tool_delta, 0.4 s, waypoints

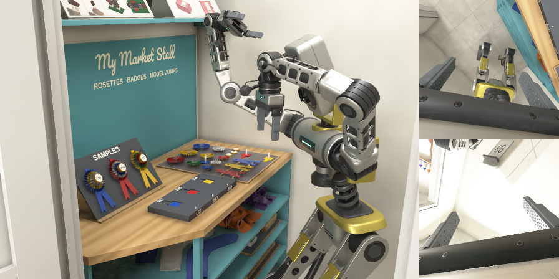R 147 39 1626, 64 7 -76, 61 55 57, 110. L 177 342 1289, 0 100 0, -24 0 97, 110. Base. Camera 1533, 0 27 96, 100 0 0

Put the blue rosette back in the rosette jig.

R647481459532567518500 L500500500 B500500500
